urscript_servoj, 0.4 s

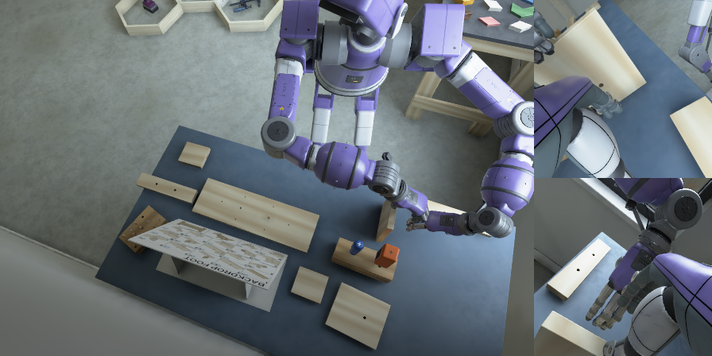R joints 111 9 -90 87 84 -51 -1, 470 169 181, 0 0 -100, 19 98 0, 44, tips 15 17 124, 21 76 126, 4 76 126, -12 77 122. L joints 90 56 -78 75 117 -74 -93, 481 277 63, 0 0 -100, 19 98 0, 96, tips 15 12 123, 21 -105 125, 4 -106 125, -13 -107 122. Torso joints 419. Base. Camera 854 -122 1194, -40 -12 -91, -13 99 -8
servoj([1.9293, 0.1574, -1.5723, 1.5213, 1.4724, -0.8968, -0.0195]) # right
rq_move(138) # right
set_thumb([0.015, 0.017, 0.124]) # right
set_index([0.021, 0.076, 0.126]) # right
set_middle([0.004, 0.076, 0.126]) # right
set_ring([-0.012, 0.077, 0.122]) # right
servoj([1.5648, 0.9851, -1.3652, 1.3095, 2.0360, -1.2909, -1.6260]) # left
rq_move(0) # left
set_thumb([0.015, 0.012, 0.123]) # left
set_index([0.021, -0.105, 0.125]) # left
set_middle([0.004, -0.106, 0.125]) # left
set_ring([-0.013, -0.107, 0.122]) # left
set_torso([0.419])
set_base([0.000, 0.000, 0.0000])

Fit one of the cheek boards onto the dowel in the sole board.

servoj([1.9103, 0.2035, -1.5601, 1.5579, 1.5173, -0.9075, -0.1259]) # right
rq_move(137) # right
set_middle([0.004, 0.076, 0.125]) # right
set_thumb([0.015, 0.012, 0.124]) # left
set_index([0.020, -0.106, 0.124]) # left
set_middle([0.004, -0.107, 0.125]) # left
set_base([0.000, 0.000, 0.0001])
